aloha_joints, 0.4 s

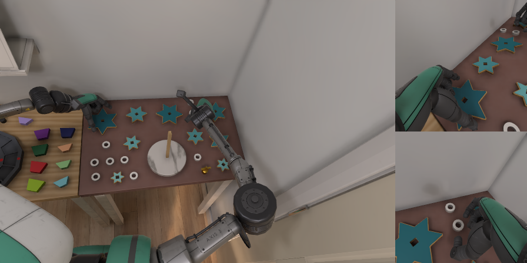R joints -50 116 50 91 69 -41 85, 660 -375 842, 21 30 -93, 80 -60 -1, 27, tips 16 18 106, 16 75 108, 6 43 74, -10 40 66, -21 39 60. L joints 107 31 -100 87 -92 39 -135, 612 -33 851, -16 -39 -91, -93 37 1, 66, tips 15 9 124, 15 -102 125, 6 -44 74, -10 -40 66, -22 -39 60. Torso joints 154. Base. Camera 104 -249 1667, 49 -15 -86, -3 -99 15
[1.867, 0.538, -1.744, 1.523, -1.613, 0.678, -2.348, 0.69, 0.015, 0.009, 0.124, 0.015, -0.102, 0.125, 0.006, -0.044, 0.074, -0.010, -0.040, 0.066, -0.022, -0.039, 0.060, -0.876, 2.032, 0.867, 1.590, 1.198, -0.718, 1.480, 0.28, 0.016, 0.018, 0.106, 0.016, 0.075, 0.108, 0.006, 0.043, 0.074, -0.010, 0.040, 0.066, -0.021, 0.039, 0.060, 0.154, 0.000, 0.000, 0.000]

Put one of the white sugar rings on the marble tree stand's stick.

[1.861, 0.537, -1.747, 1.521, -1.617, 0.672, -2.346, 0.69, 0.015, 0.008, 0.125, 0.015, -0.102, 0.125, 0.006, -0.043, 0.074, -0.010, -0.040, 0.067, -0.020, -0.039, 0.060, -0.903, 2.089, 0.822, 1.549, 1.149, -0.661, 1.616, 0.27, 0.016, 0.017, 0.107, 0.016, 0.076, 0.108, 0.006, 0.043, 0.074, -0.010, 0.041, 0.066, -0.020, 0.039, 0.060, 0.156, 0.000, 0.000, 0.000]
